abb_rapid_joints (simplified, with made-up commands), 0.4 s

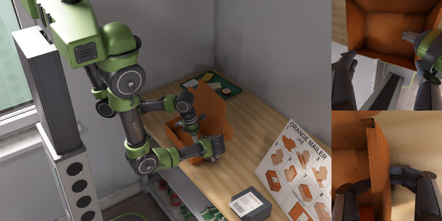R joints 2 -1 82 58 -77 67, 500 -111 14, 28 26 -93, 6 -97 -25, 6, tips 0 -11 124, 12 12 129, -12 12 129. L joints -46 9 96 3 -90 137, 419 -54 131, 12 45 -89, 9 -89 -44, 126, tips 0 75 145, 12 -74 146, -12 -74 146. Torso joints 731. Base. Camera -287 -1188 1296, 37 70 -60, 86 -51 -6
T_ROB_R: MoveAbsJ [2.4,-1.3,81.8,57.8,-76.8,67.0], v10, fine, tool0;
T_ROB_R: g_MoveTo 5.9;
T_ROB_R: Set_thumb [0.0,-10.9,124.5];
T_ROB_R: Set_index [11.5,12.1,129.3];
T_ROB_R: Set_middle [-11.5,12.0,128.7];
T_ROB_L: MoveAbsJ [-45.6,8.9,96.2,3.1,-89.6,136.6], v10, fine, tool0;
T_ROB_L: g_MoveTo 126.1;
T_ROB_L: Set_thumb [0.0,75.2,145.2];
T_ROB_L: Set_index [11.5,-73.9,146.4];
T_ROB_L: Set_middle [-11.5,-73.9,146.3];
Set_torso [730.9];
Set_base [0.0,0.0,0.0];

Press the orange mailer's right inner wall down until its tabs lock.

T_ROB_R: MoveAbsJ [2.5,-1.2,81.8,58.0,-76.9,67.0], v10, fine, tool0;
T_ROB_R: g_MoveTo 0.0;
T_ROB_R: Set_thumb [0.0,-4.6,120.9];
T_ROB_R: Set_index [11.5,6.5,125.8];
T_ROB_R: Set_middle [-11.5,2.6,123.1];
T_ROB_L: MoveAbsJ [-45.1,8.0,96.4,3.3,-88.8,136.0], v20, fine, tool0;
T_ROB_L: Set_thumb [0.0,75.1,145.3];
T_ROB_L: Set_index [11.5,-74.1,146.3];
Set_base [0.0,-0.1,0.0];
